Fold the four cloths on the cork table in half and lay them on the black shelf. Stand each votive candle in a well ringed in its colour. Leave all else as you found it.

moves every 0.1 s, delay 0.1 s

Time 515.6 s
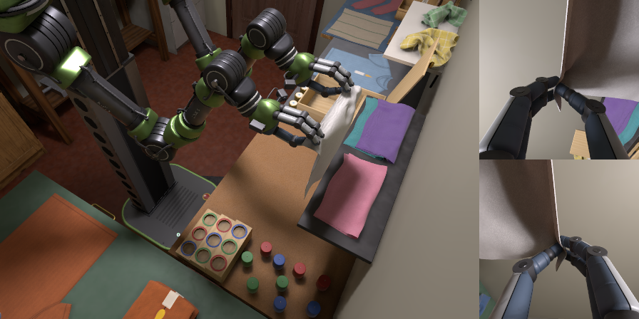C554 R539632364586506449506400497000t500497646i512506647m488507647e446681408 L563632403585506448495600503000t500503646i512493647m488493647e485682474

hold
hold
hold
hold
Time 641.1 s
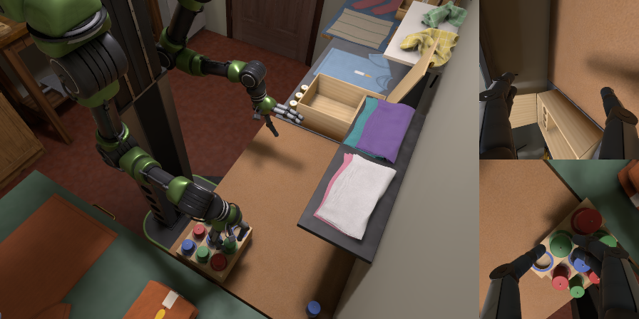C554 R493739351508598480406500466041t500471645i512528647m488529647e408698414 L543726456572554458453584527126t500575645i512425647m488426647e436687517

R536496473494490497500
R540502471494489497500
R541506472494489497500
R540509473494489496500
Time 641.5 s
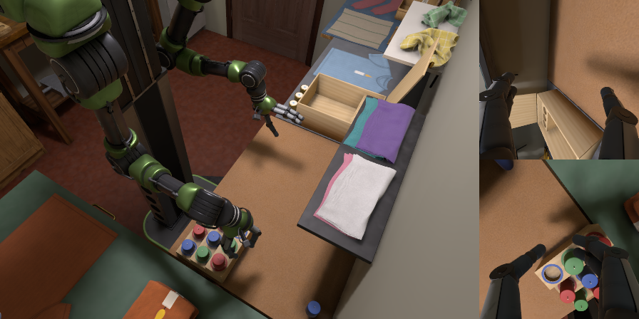C554 R503737343513596475410501457041t500471645i512528647m488529647e417700406 L543726456572554458453584527126t500575645i512425647m488426647e436687517

R540511474494490496500
R539513474494490496500
R539513473494490496500
R539513473494489496500
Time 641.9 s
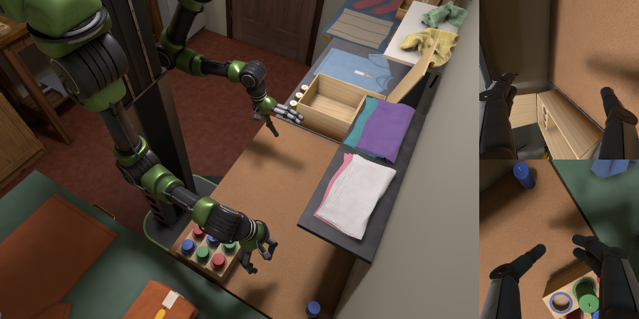C554 R516740334520594471416501446041t500471645i512528647m488529647e427701398 L543726456572554458453584528126t500575645i512425647m488426647e436687517

R538514473493489497500
R538514474493489497500
R538514475494490497500
R539512475495492497500
